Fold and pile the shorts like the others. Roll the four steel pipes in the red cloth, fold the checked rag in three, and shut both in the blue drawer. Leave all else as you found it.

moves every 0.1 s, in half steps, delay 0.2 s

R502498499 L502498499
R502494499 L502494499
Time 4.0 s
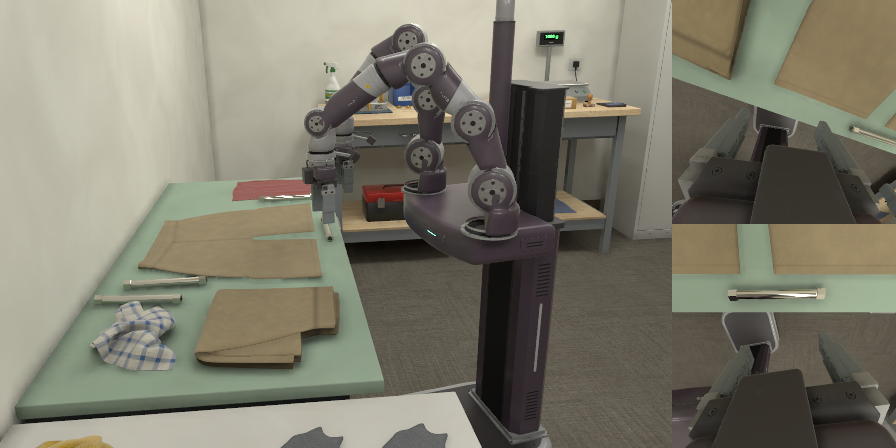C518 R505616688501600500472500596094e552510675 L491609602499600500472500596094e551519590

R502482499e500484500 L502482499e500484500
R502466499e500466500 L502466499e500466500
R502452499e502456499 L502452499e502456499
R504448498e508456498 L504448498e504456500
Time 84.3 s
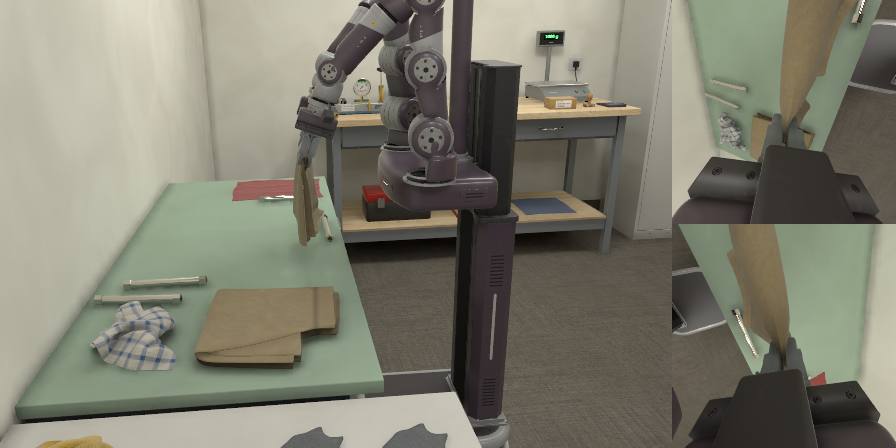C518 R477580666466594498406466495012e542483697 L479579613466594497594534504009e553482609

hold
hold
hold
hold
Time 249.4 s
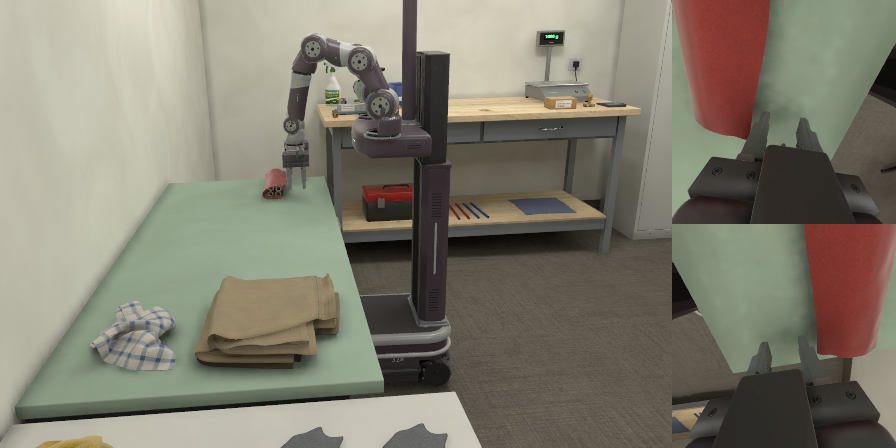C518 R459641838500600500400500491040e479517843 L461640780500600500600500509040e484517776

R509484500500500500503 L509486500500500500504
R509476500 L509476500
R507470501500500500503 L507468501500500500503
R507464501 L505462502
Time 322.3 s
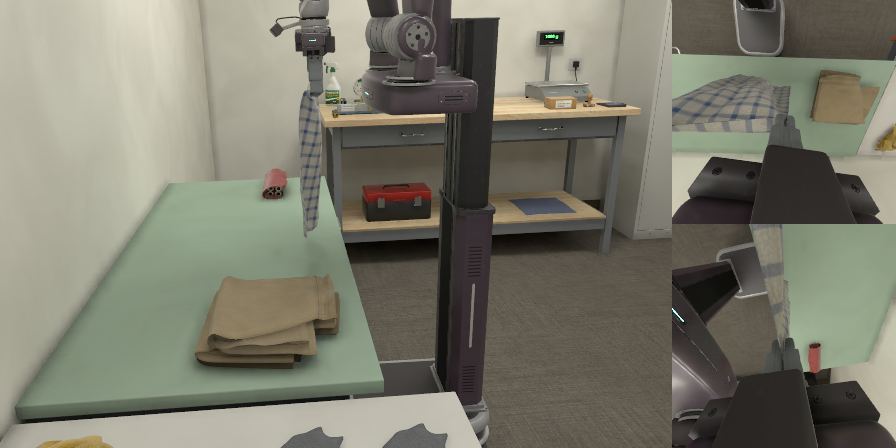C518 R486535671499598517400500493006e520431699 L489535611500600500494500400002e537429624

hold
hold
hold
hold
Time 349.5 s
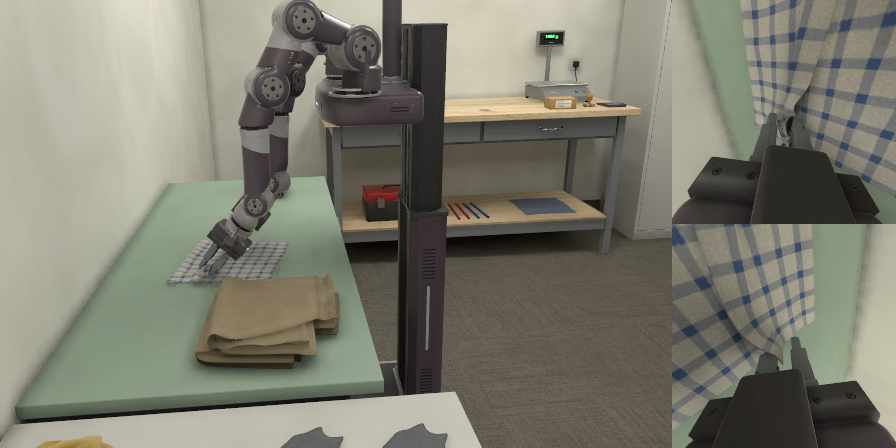C518 R423643660439575524424436509022e468532659 L415642600436577507574564478022e462530600

R514498502498498492500 L515498499503494492500
R518498500498500492500 L519498497502494490500
R521500501497498490500 L521498498503492489500
R523500501496498488500 L521498498502492487500
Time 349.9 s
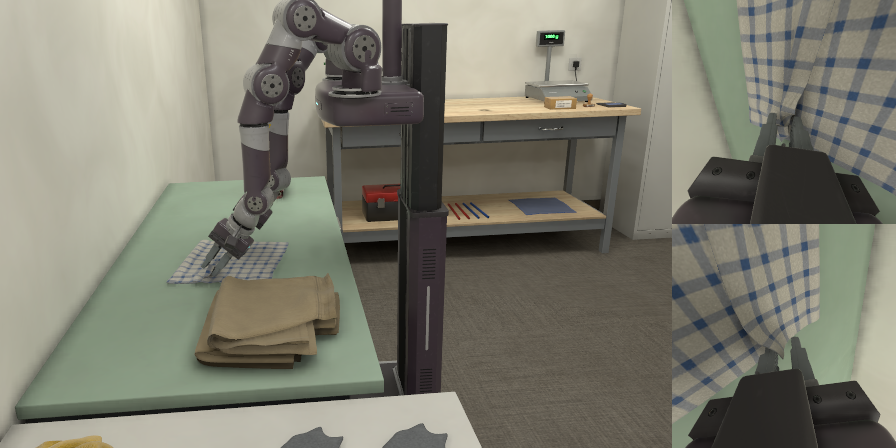C518 R425643660443579523421440509022e467530659 L417643599440580506578560481022e462529600

R524500499495498487500 L523498497502494487500
R524500499495498487500 L525498496504494487500
R524498499495498487500 L525498496503494485500
R525498500495498487500 L525498496502496486500
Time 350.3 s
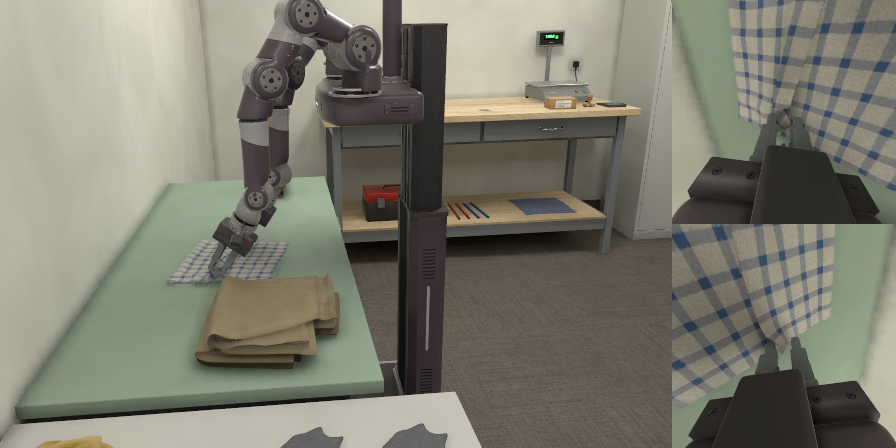C518 R430643659449584520416447509022e467527659 L422643598447585505584553487022e461526599

R524498499495498487503 L525496496500498487500
R526498498494500485500 L528496497499498485500
R529494496493500483500 L530492498500498482503
R535490498493498481500 L534488496499500480500
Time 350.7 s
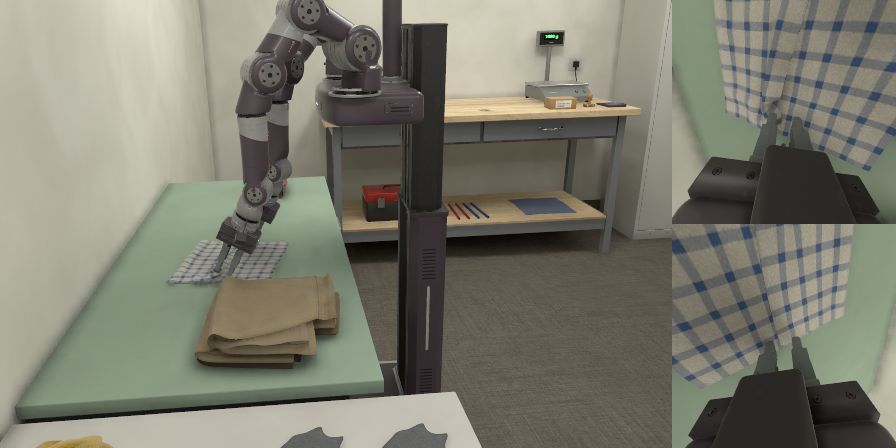C518 R435643659458589516411456510025e467524659 L427642597456590505589544490022e461523598

R536488495492498480500 L537486494498500479500
R537486497491498478500 L538486496498500479500
R536484495491498478504 L537484494498500479504
R534486496491498478500 L535484493498502479500
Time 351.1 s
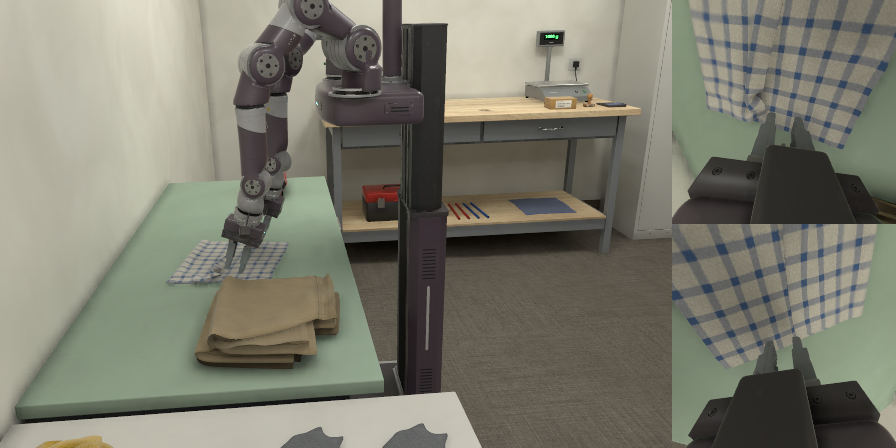C518 R442641657470595510405469511025e466519660 L434640595470595504595530490025e460518597

R532486497492498480500 L533484494496502479500
R528486497493498483500 L529484496497500481500
R524490499495498487503 L526488498497500486503
R517492498495498491500 L517492498498500492500
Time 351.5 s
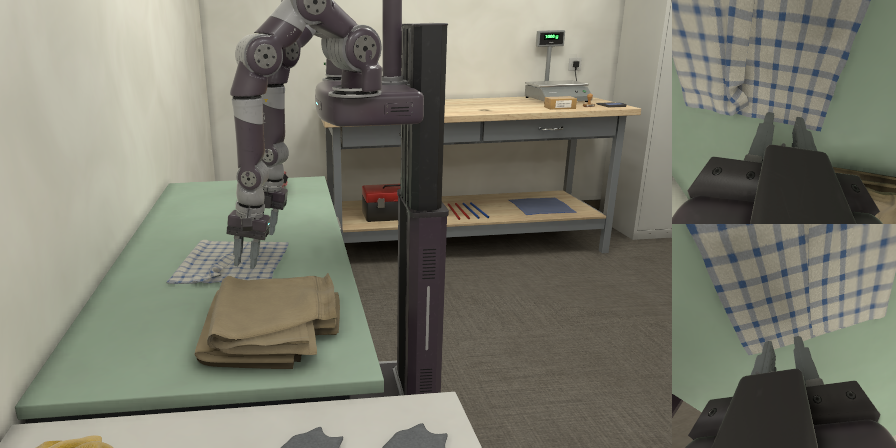C518 R449638656485599504402485512029e464513662 L442637594485599502598515489029e459513597

R512496501497500495500 L510494502499500494500
L505496502
hold
R501498502
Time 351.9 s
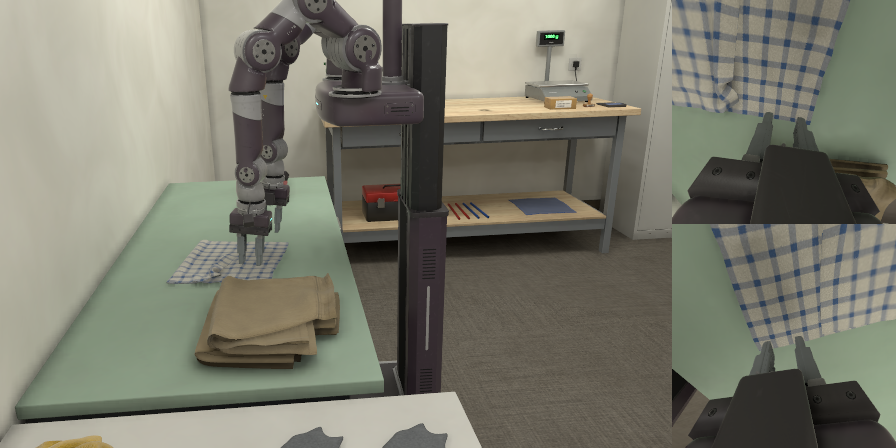C518 R452637655491600501401491511032e464511663 L444636593491600501599509489032e459510597

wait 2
R501494506
R500488513501498497500
R502480521502498495500
R502472530503498494500
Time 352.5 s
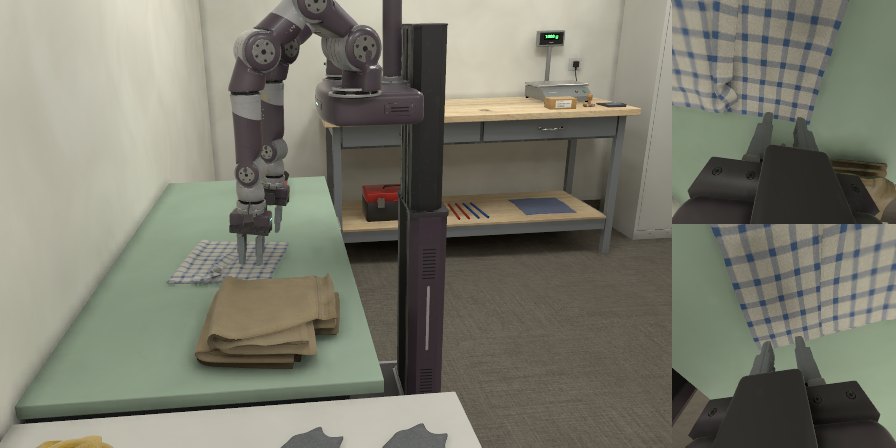C518 R452637655491600501401491511032e464511663 L445636593492600501599508489032e458510597

R503464537503496492500
R506460542502494490500
R511456546502494490500
R512450548502494490500
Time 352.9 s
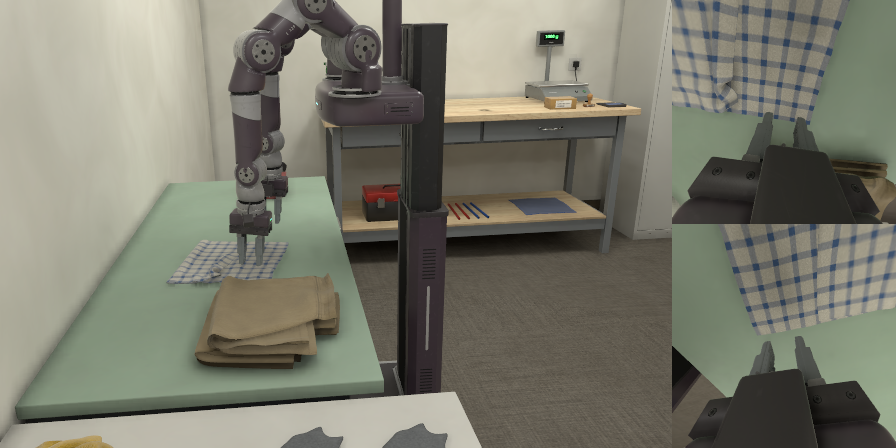C518 R452631661496600502400496509032e460504666 L445636593492600501599508489032e458510597

R513444550500494491500 L501498502
R513442550498494492500e486442541
R513442552495494494500e496444552
R513444552494494497500
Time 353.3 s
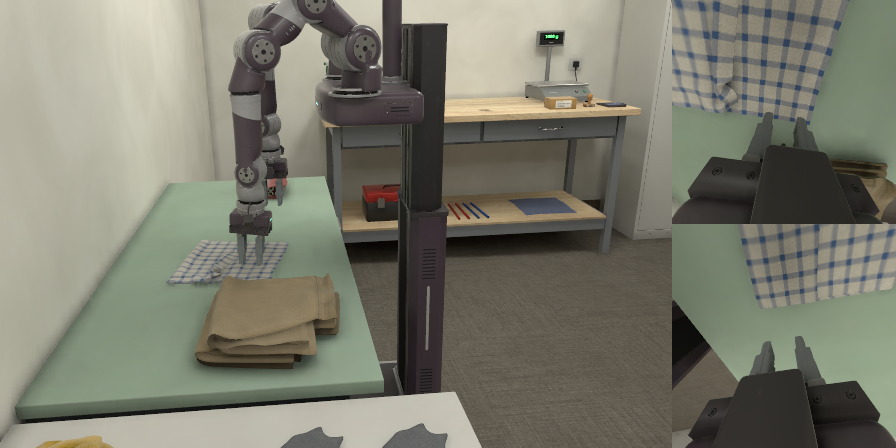C518 R454620670503600502400503504032e457494673 L445636593492600501599508489032e458510597

R514446553496494500500
R513446554498494501500
R512452553499494503500e516454548
R513458550500494504500e520460543
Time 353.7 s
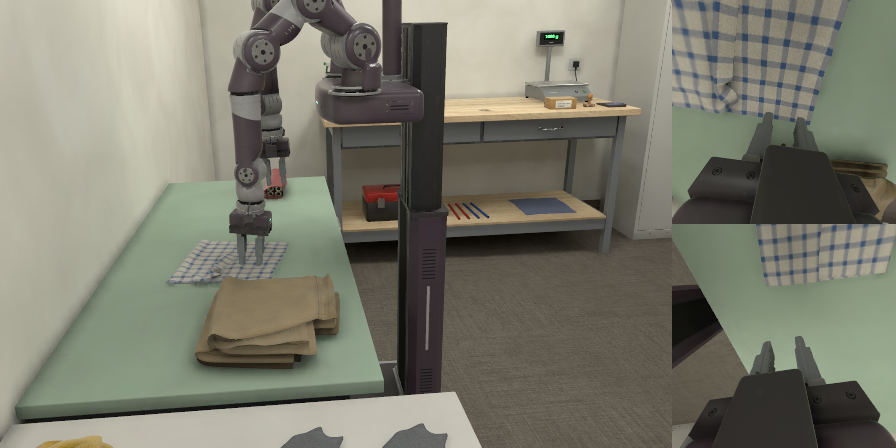C518 R456608681505600498400505500032e459481686 L444636593492600501599508489032e458510597

R514462549502496504500e522464538
R515468546505496504500e525470534
R514472540505496504500e525476530
R512478532504496503500e520482521
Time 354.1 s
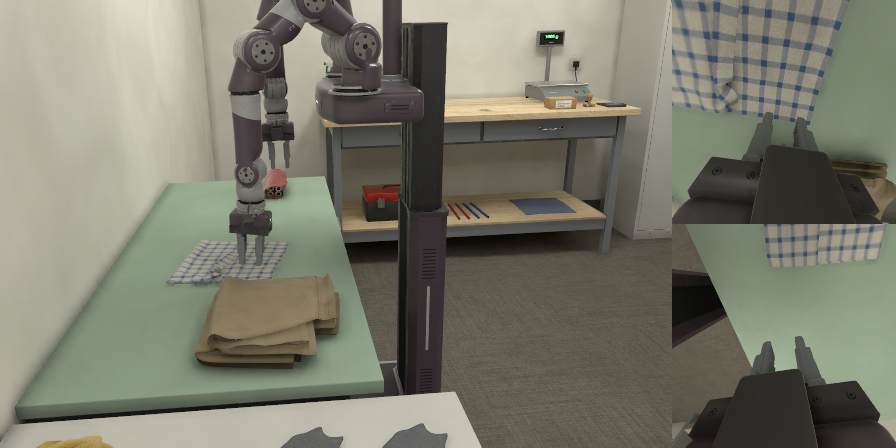C518 R459598691503600497400503496032e464472696 L444636593492600501599508489032e458510597

R509484522e435482480
R506492515503500501500e432488473
Re442494476
R487498523
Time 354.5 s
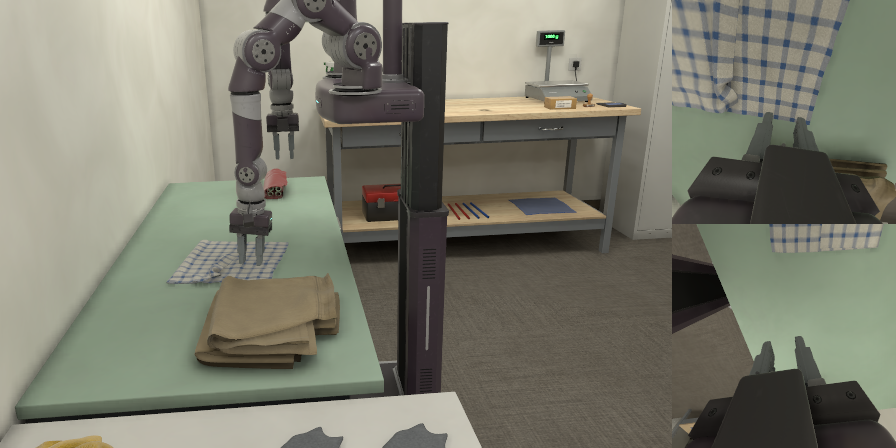C518 R462594697503600498400503493032e467467701 L445636593491600501599509489032e458510597

hold
hold
hold
L504496503500504500500
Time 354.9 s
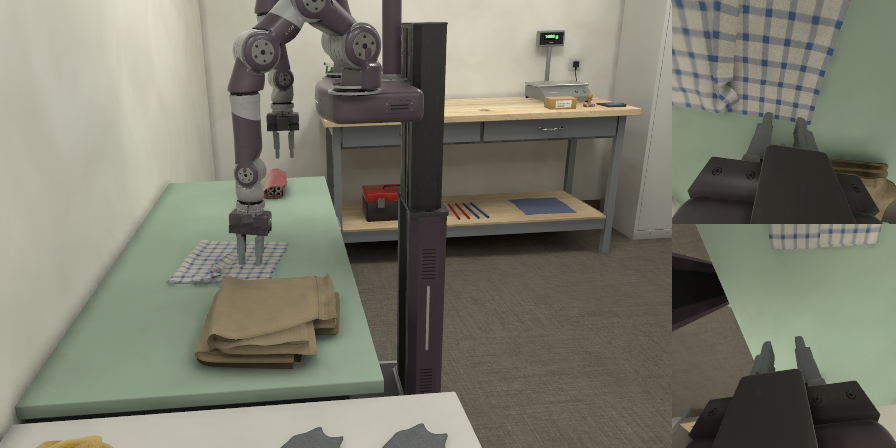C518 R461593698501600500400501493032e460466698 L444636593492600501599508489032e458510597

L502494508500510500500
L502490517501520497500
L504484525500532496500
L508476532500544496500
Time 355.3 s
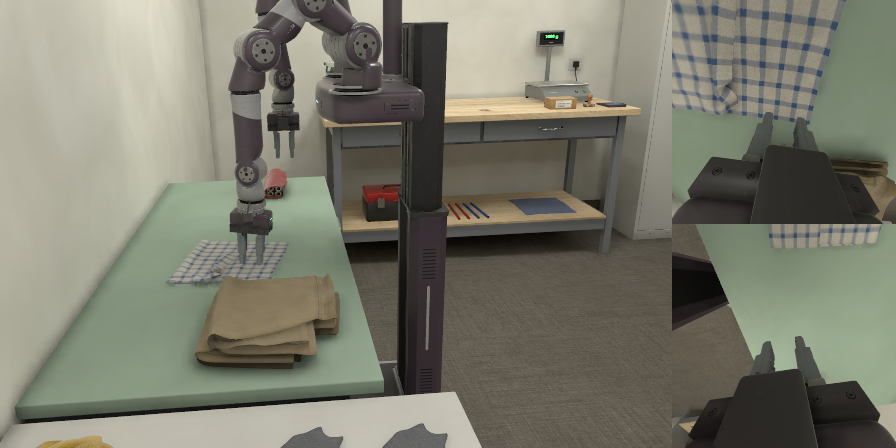C518 R461593698500600500400500493032e460466698 L445636594492600501599508486032e458510597

L512470536501556493500
L514466540501564493500
L518462543500572491500
L520458542500580491500
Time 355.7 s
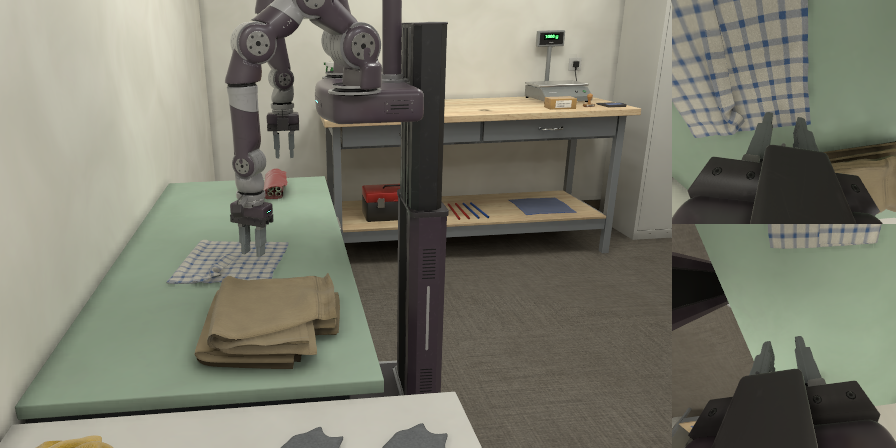C518 R461593698500600500400500493032e460466698 L446631600496600503590504456032e455505601

L521454541498588492500
L523452540499594494500
L523450540499596494500
L521448541500596496500
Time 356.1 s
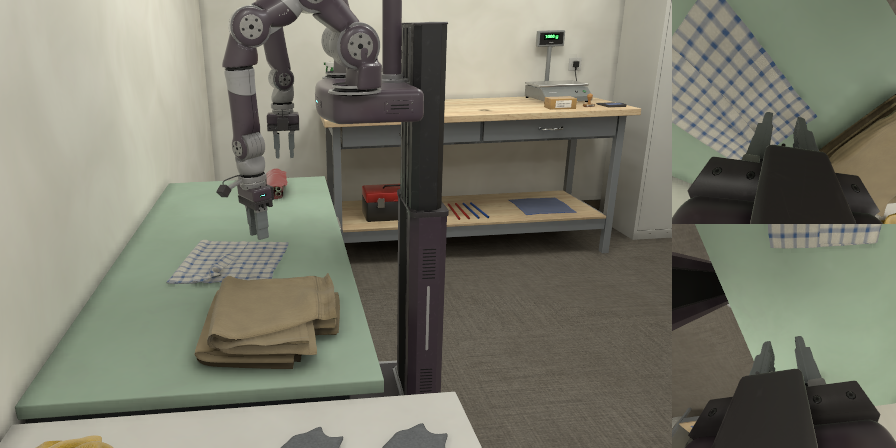C518 R461593698500600500400500493032e460466698 L449623609504600500549498413032e454496610

L519448540501598497500
L520450539501598497500
L521452541504596498500
L522454543506590499500
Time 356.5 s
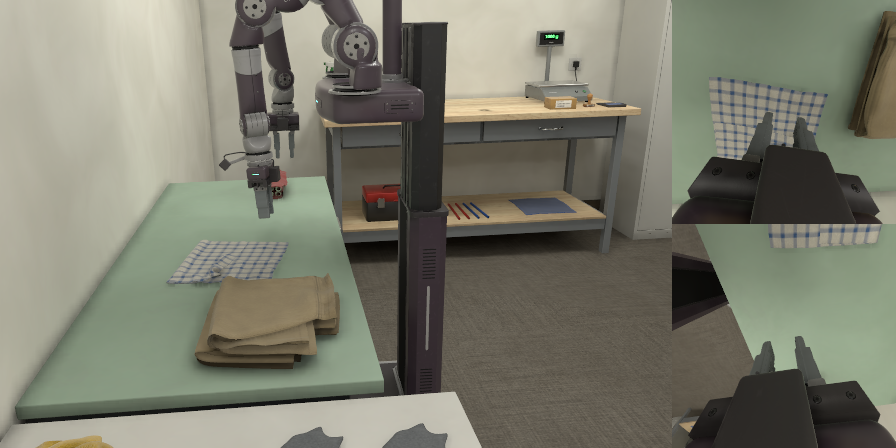C518 R461593699500600500400500493032e460466698 L454612617505600495479496402032e457485621

L522458543506584499500
L524462542506578499500
L525466539507570501500
L525470534509560500500
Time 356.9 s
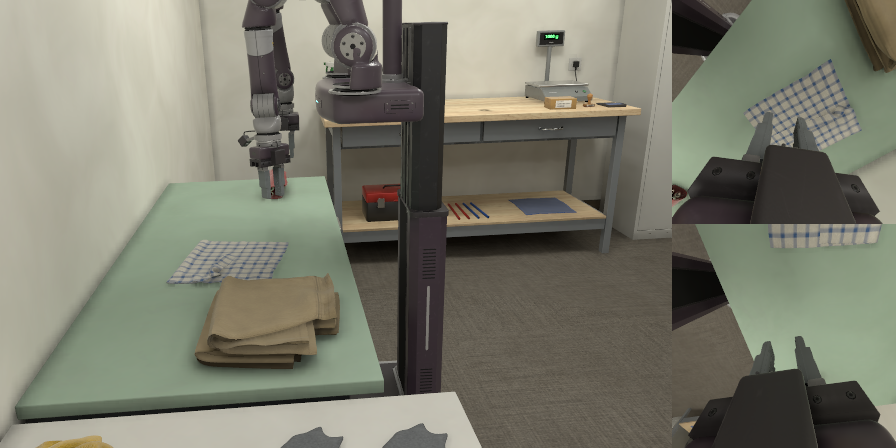C518 R461593699500600500400500493032e460466698 L458602626502600494422498437032e464476629

L525474530508550498500
L522480525506540499500e519482510
L516486517504528500500e517490507
L510492511502516499500e422490523
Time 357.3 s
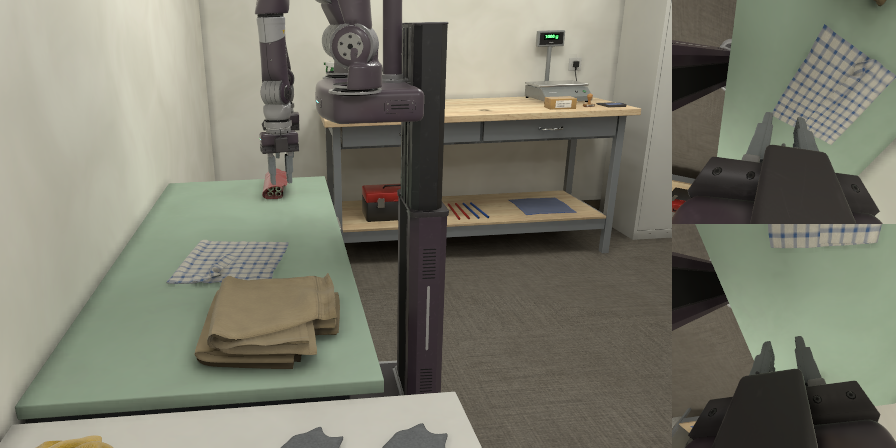C518 R461593699500600500400500493032e460466698 L463595634500600499402499479032e471469633

Re500500500 L505496504502506499500e416494521
hold
hold
hold
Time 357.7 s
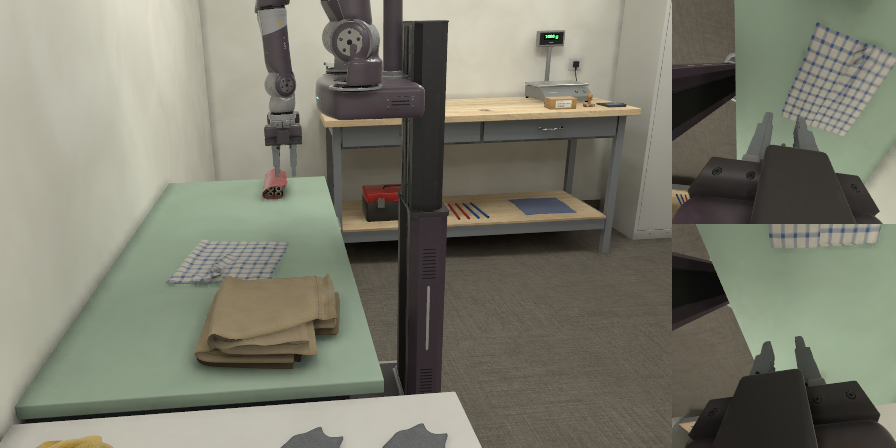C518 R461593698500600500400500493032e459466697 L465592633500600495400500492032e469466635

hold
R502492499
R497476499
R495456498e534458518
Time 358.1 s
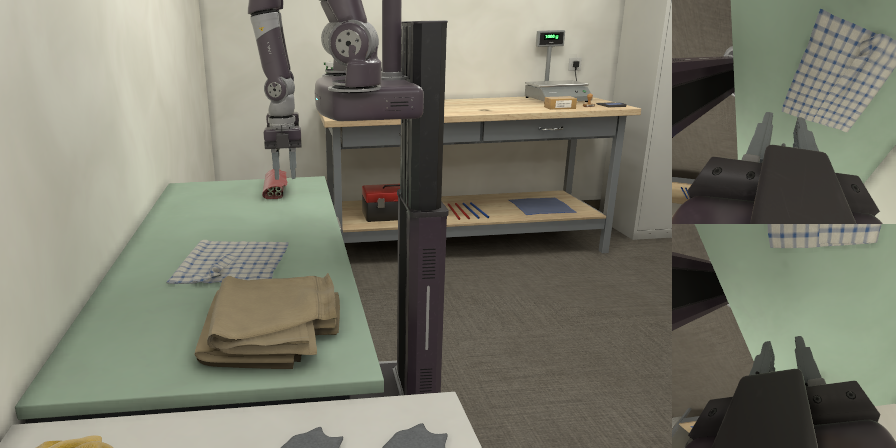C518 R461593699500600500400500493032e460466698 L465594636500600500400500493032e463467637

R496440500e555446528
R499438503e563448530
R501444502 L504498500
R504462503
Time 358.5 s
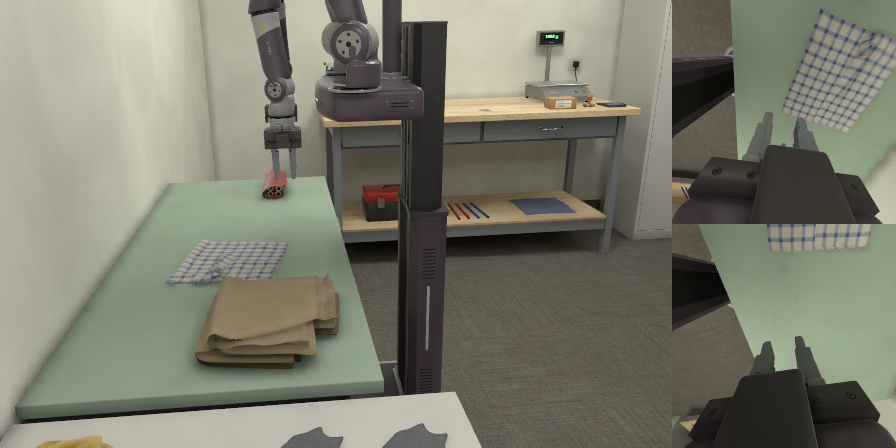C518 R460585698500600500400500493032e467458701 L465594636500600500400500493032e463467636

R503482501
hold
hold
hold
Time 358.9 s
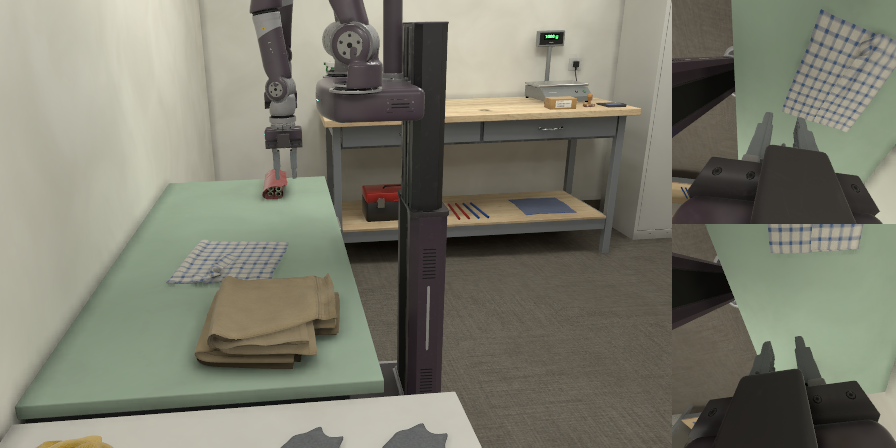C518 R460577699500600500400500493032e474452705 L466593636500600500400500493032e464467636

hold
hold
R502500499
hold
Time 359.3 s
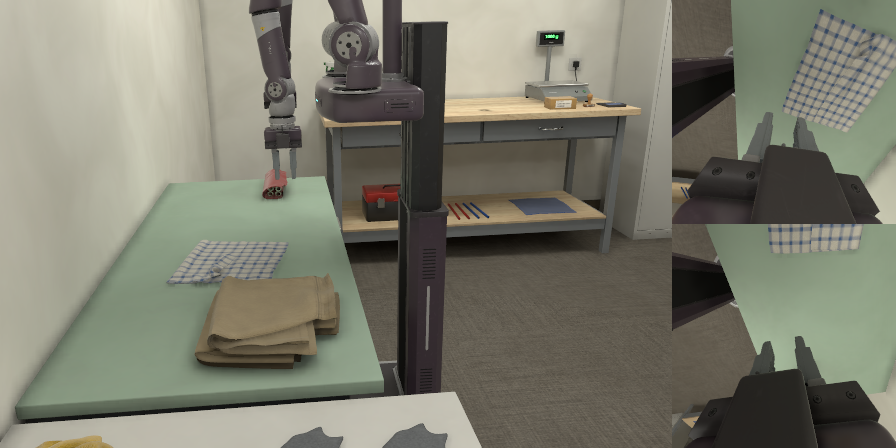C518 R460577699500600500400500493032e474452704 L465593636500600500400500493032e464467636

hold
hold
L500496500
L498484501
L496468502
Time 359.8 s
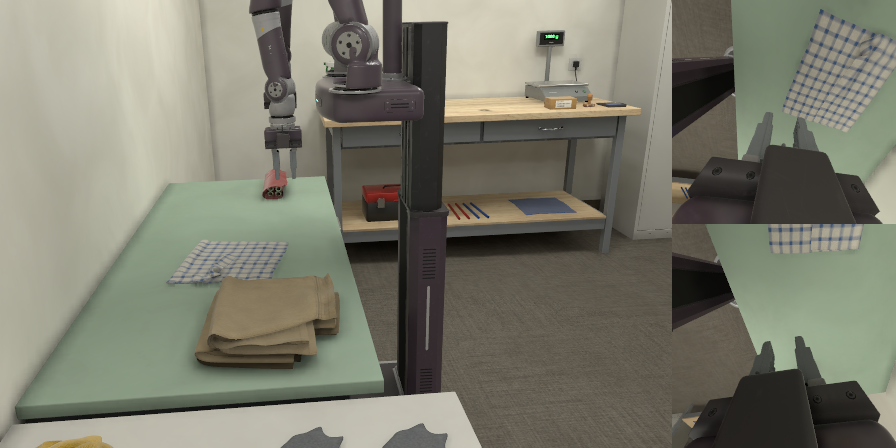C518 R460577699500600500400500493032e474452704 L465593636500600500400500493032e464467636

L494456501
L496448500
L498448501
L500454500
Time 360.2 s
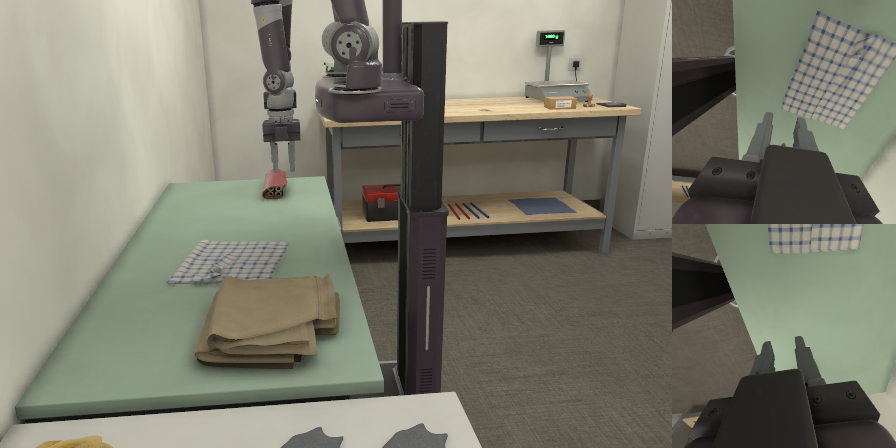C518 R460577699500600500400500493032e474452704 L464588636500600500400500493032e467461635

L502466499
L502480499
hold
hold
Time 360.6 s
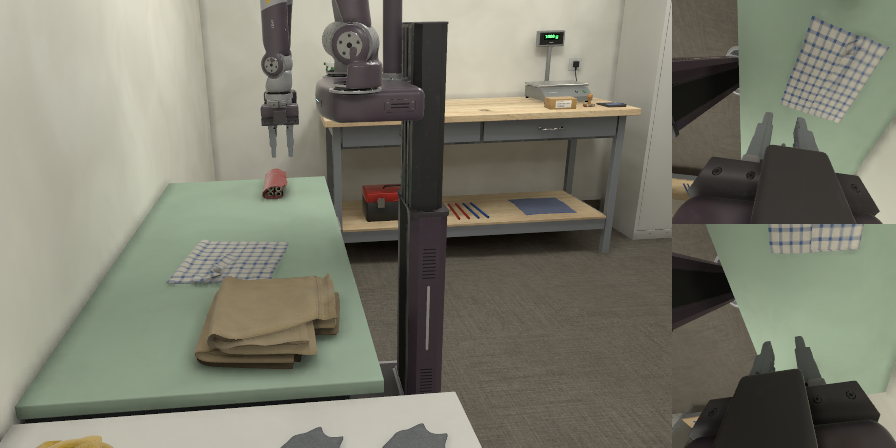C518 R460577699500600500400500493032e474452704 L464578636500600500400500493032e473452634

hold
hold
B500502499
B502509496
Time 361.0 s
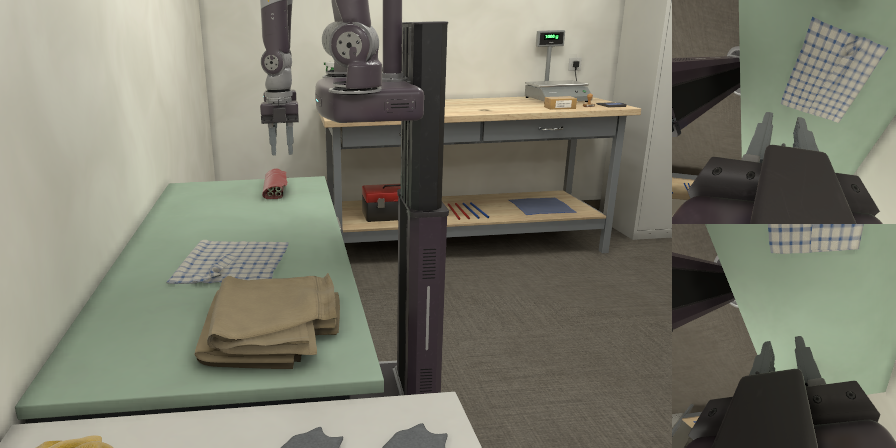C518 R460577699500600500400500493032e474452704 L464577636500600500400500493032e474451634

L502498499 B504522490
B506535484
B508547479
R500498487 B510556476
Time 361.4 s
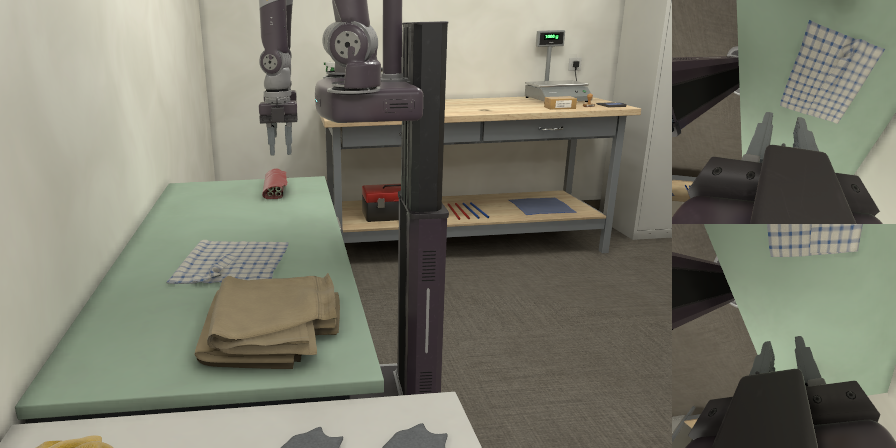C518 R460577695500600499400500495032e474452701 L463577633500600499400500495032e473451630

B511560474
B512560474
B512558474
B510551477
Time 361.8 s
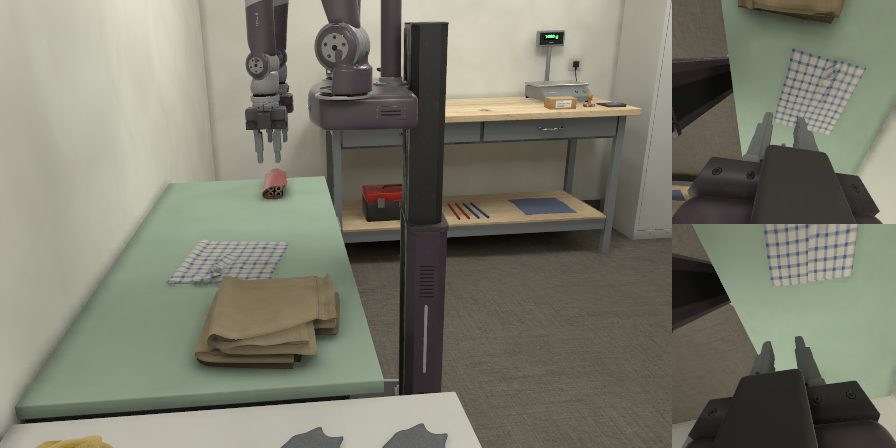C518 R459577673500600500400500502032e474452681 L457577611500600500400500502032e467451611

B508542481
B505531486
B503518492
hold
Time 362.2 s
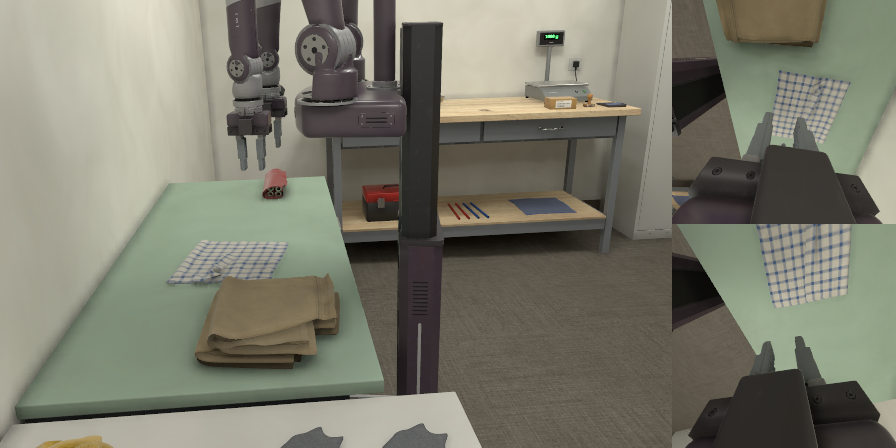C518 R456577657500600500400500509032e471452662 L450577594500600500400500509032e460451593

hold
hold
hold
hold
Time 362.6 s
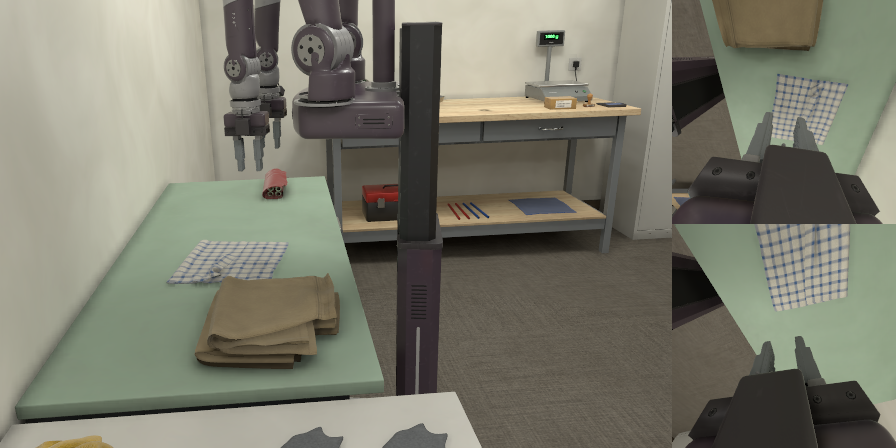C518 R456577656500600500401500510032e471452659 L450577593500600500400500510032e459451589

hold
hold
hold
hold
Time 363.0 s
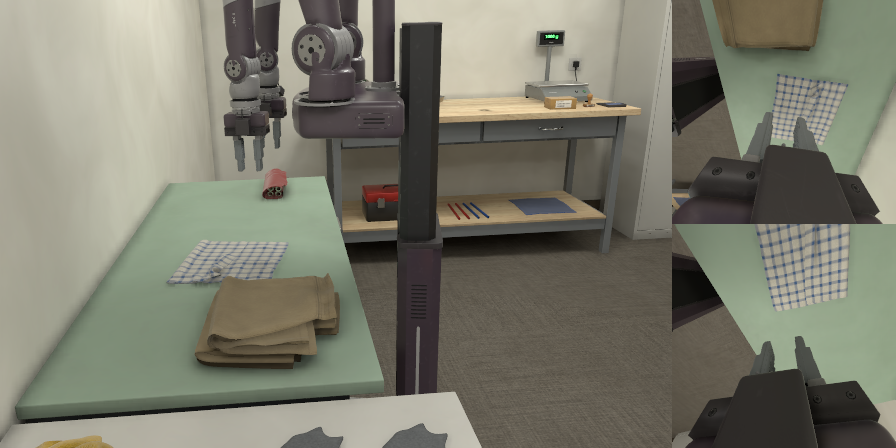C518 R456577655500600500400500510032e471452659 L449577593500600500400500509032e458451589

hold
R502504499 L502504499
R502512499e500514500 L502512499e500514500
R502522499e503524501 L502524499e504524498
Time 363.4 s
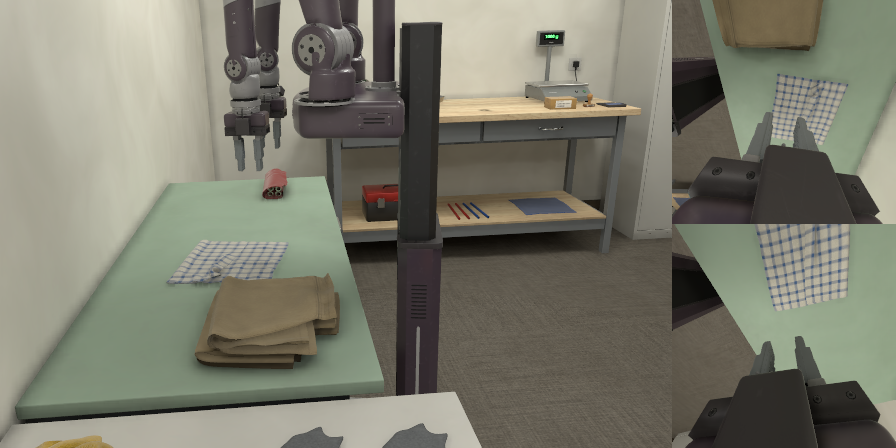C518 R456577655500600500400500510032e471452659 L450577593500600500400500509032e458451589

R502532499e503534501 L502532499e504534498
R502542499e497542499 L502542499e496542502
R500550500e492550497 L502550499e491550505
R500548500e495548498 L500548500e495548503
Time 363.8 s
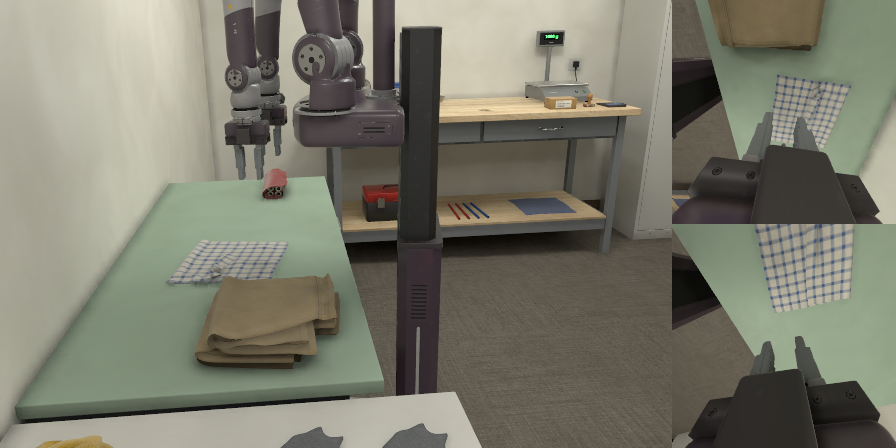C518 R456583655500600500400500510032e470457658 L450583593500600500400500510032e458456589

R501546502e498546501 L500544500e498546501
R503542501e501544502 L503542501e500542500
R502540499e503542501 L504542500e502542499
R502544499e500546500 L503544501e500546500
